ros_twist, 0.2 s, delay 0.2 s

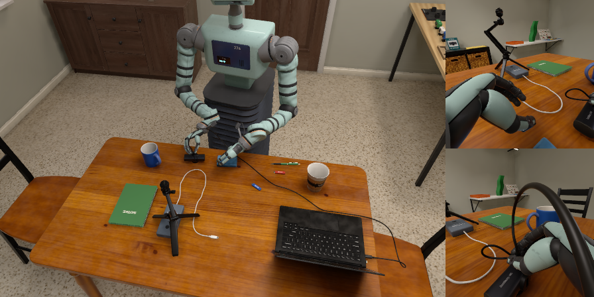R 445 -63 57, 70 32 -64, 53 -83 17, 3, tips 16 32 103, 17 46 104, 4 50 106. L 461 88 83, 12 -68 -72, -99 0 -16, 29, tips 13 -18 104, 18 -59 105, 3 -60 105. Base. Camera 1402 538 1151, -65 -30 -69, -39 92 -4

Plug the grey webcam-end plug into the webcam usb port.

right_twist: {linear: {x: 0.000, y: 0.002, z: 0.006}, angular: {x: -0.13, y: -0.03, z: 0.21}}
right_gripper: {position: 0.000}
right_thumb: {thumb_x: 0.000, thumb_y: 0.000, thumb_z: 0.000}
right_index: {index_x: 0.000, index_y: 0.000, index_z: 0.000}
right_middle: {middle_x: 0.000, middle_y: 0.000, middle_z: 0.000}
left_twist: {linear: {x: 0.000, y: 0.000, z: 0.000}, angular: {x: 0.00, y: 0.00, z: 0.00}}
left_gripper: {position: 0.029}
left_thumb: {thumb_x: 0.000, thumb_y: 0.000, thumb_z: 0.000}
left_index: {index_x: 0.000, index_y: 0.000, index_z: 0.000}
left_middle: {middle_x: 0.000, middle_y: 0.000, middle_z: 0.000}
cmd_vel: {linear: {x: 0.000, y: 0.000}, angular: {z: 0.00}}
